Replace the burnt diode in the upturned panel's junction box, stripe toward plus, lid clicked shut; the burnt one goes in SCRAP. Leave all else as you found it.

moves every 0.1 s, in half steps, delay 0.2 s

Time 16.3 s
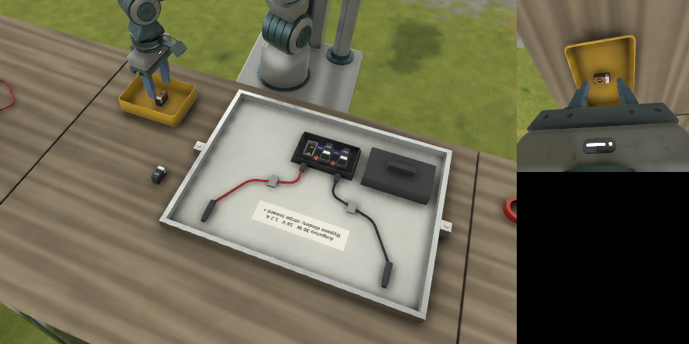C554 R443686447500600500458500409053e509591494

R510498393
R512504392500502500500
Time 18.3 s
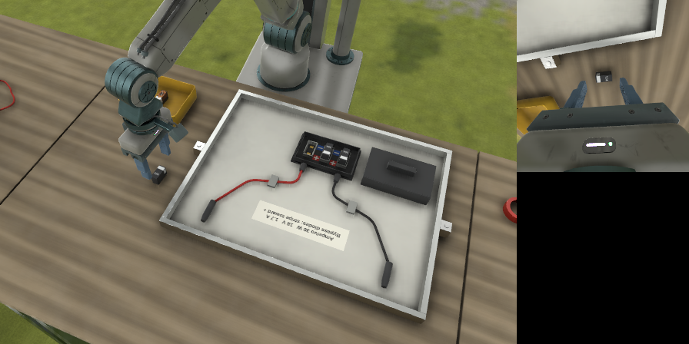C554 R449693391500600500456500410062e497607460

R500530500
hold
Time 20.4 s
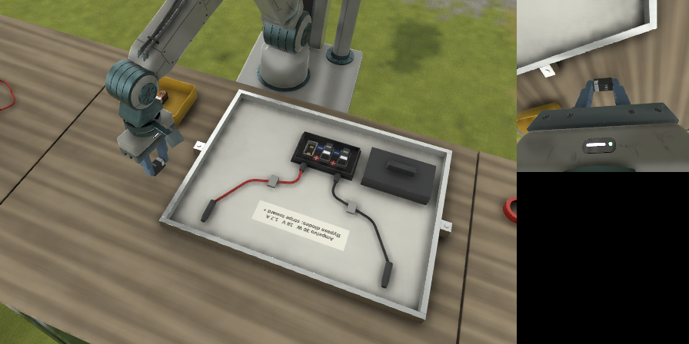C554 R449689391500600500439500421035e498606460

R513468504500538500500
R522474504500538500500
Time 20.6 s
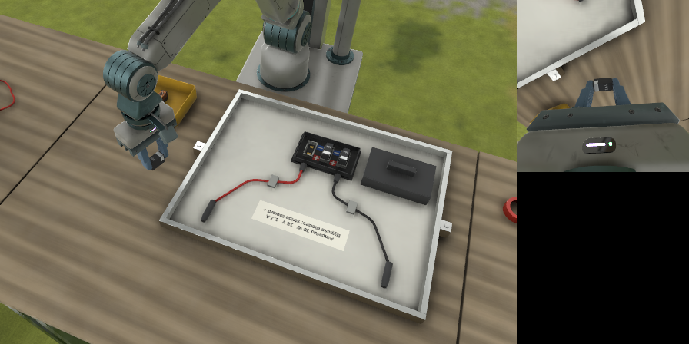C554 R450684391500600500428500430035e500605461

R527478504500538500500
R533484508500540500500
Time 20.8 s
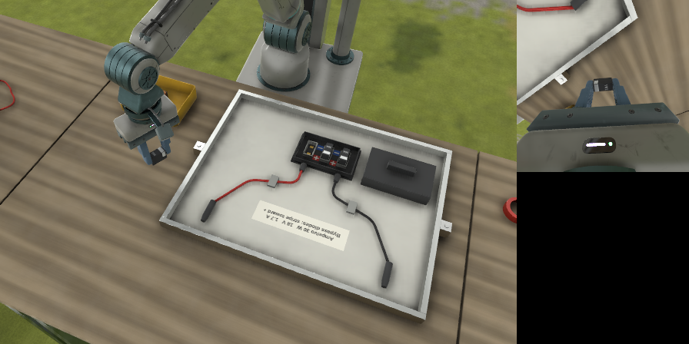C554 R452682391500600500420500441035e502604462

R537490510502540499500
R541494510502540499500
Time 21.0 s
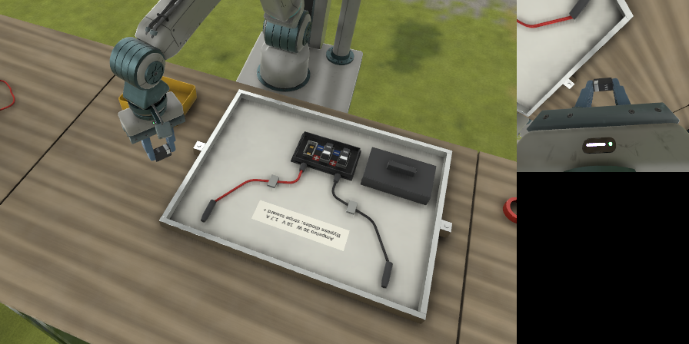C554 R455680392500600500412500453035e504602463

R545498508500538500500
R546498510500538500500
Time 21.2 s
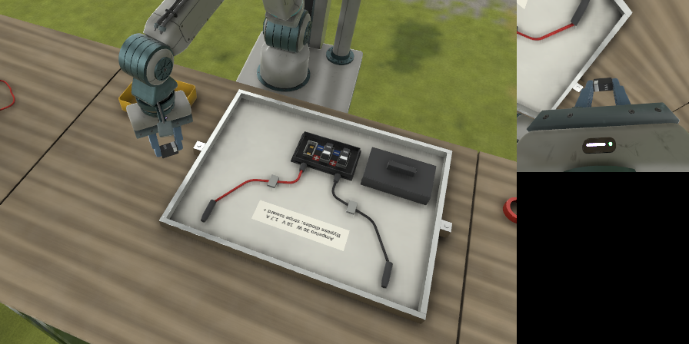C554 R461679393500600500405500469035e507601465

R546500510500538500500
R546500510502540499500
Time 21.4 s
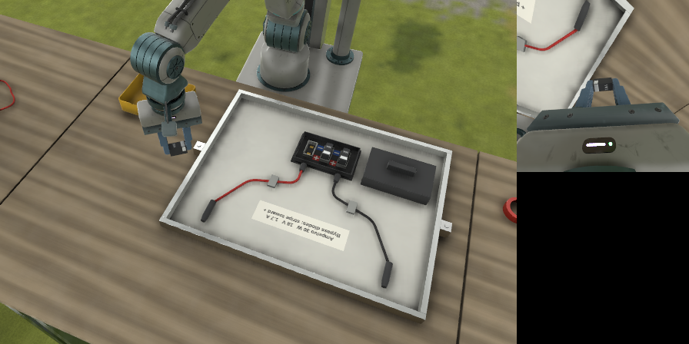C554 R464679394500600500402500479035e509600467

R548500511502540499500
R548498511500540500500
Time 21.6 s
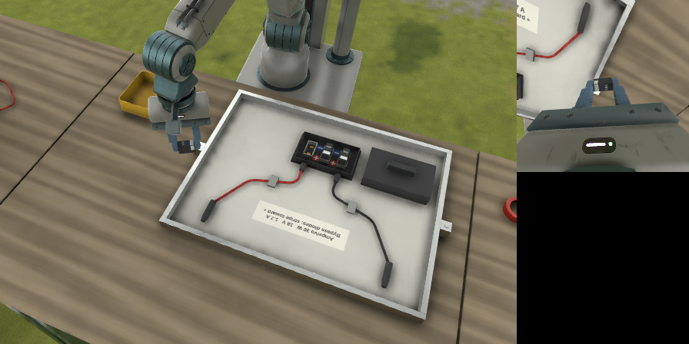C554 R469679395500600500400500493035e512598469

R548500511500538500500
R548500509500538500500
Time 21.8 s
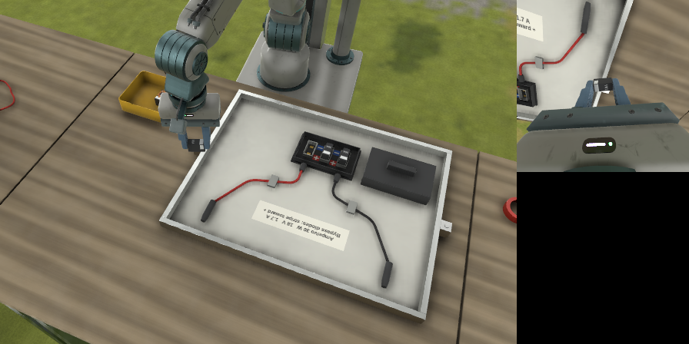C554 R474679396500600500400500507035e514597471

R548500509500538500500
R548500509500540500500
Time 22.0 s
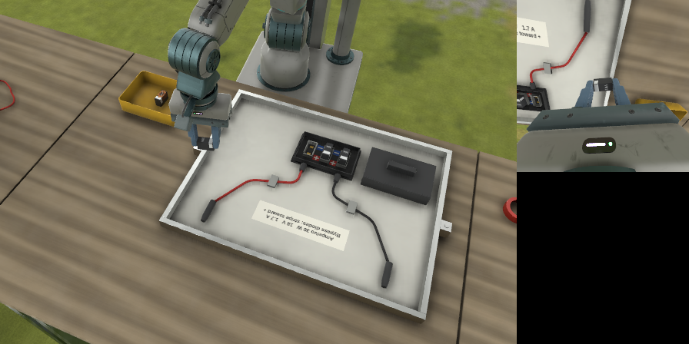C554 R479679397500600500402500520035e516596473

R547500512499540498500
R546500510499540498500
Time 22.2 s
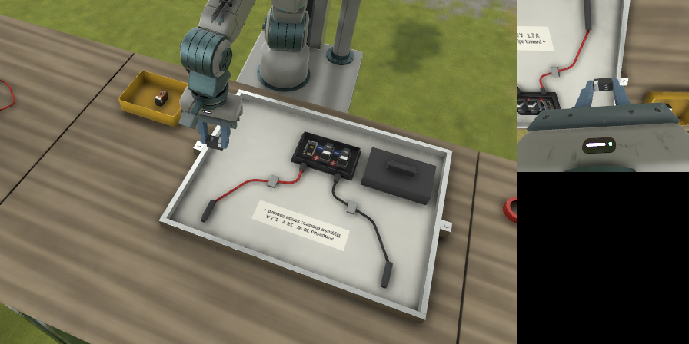C554 R484679398500600500406500534035e518595476

R547498512500540500500
R548500511502538499500
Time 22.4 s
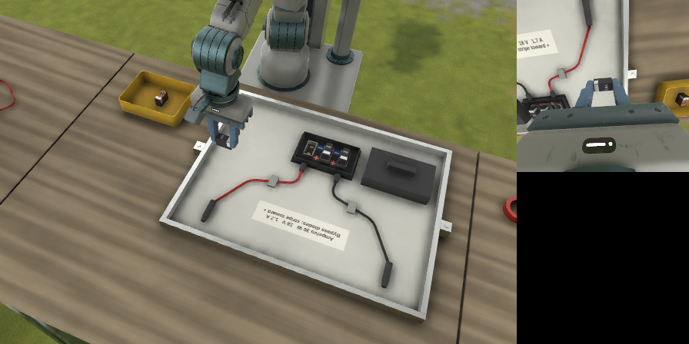C554 R489679399500600499412500547035e520594478

R548500509502538499500
R548500509502540499500
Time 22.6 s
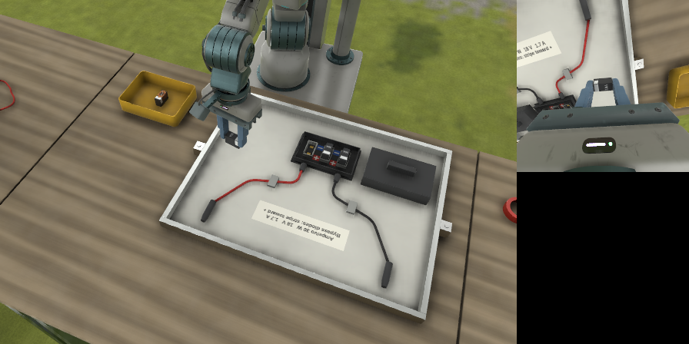C554 R494679400500600500419500559035e521593480

R548500509500540500500
R548500511500538500500
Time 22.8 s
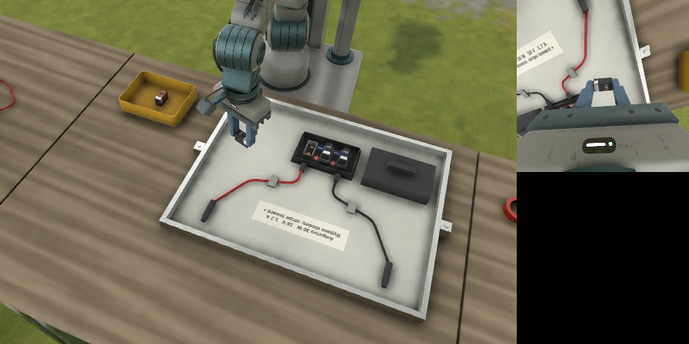C554 R498679401500600500428500570035e522593482

R547500512500538500500
R546500510500540500500
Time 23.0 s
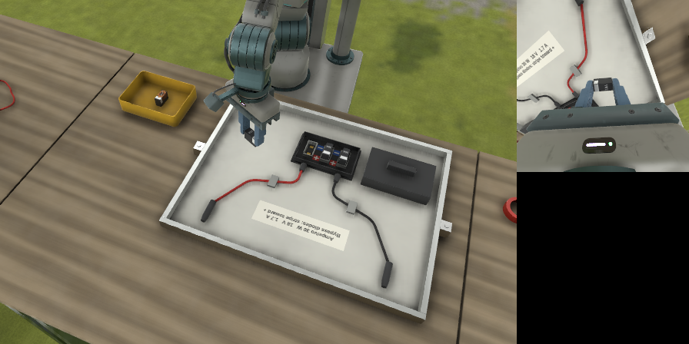C554 R505679403500600500441500581035e523592484

R546500510500540500500
R548500509500540500500
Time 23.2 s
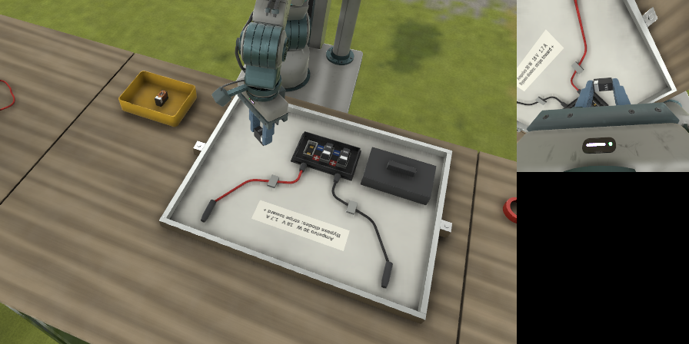C554 R508679404500600500450500587035e524592486

R548500511500540500500
R548500511499538498500
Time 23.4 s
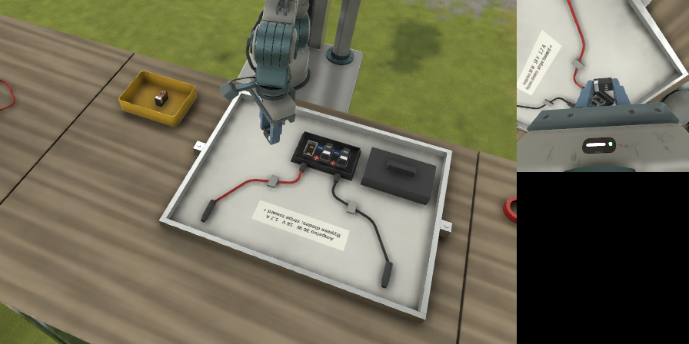C554 R513679404500600500463500593035e525591487

R546502510501538497500
R544506511502540499500
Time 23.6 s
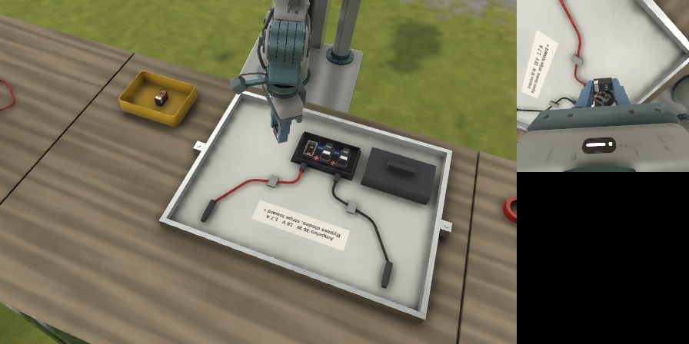C554 R518679406500600500476500597035e525591489

R543510509500540500500
R540514508500540500500
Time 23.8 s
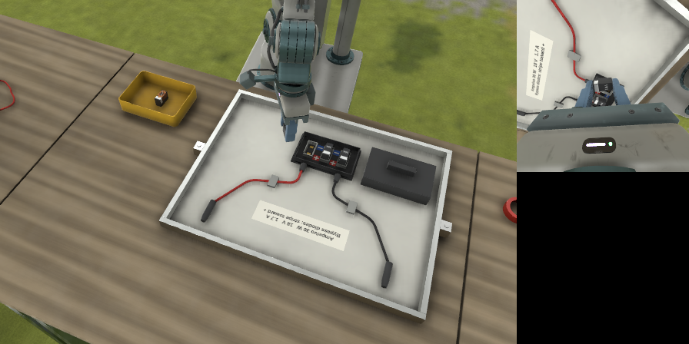C554 R523680407500600500490500600035e526591490

R540516508500540500500
R538520507500540500500
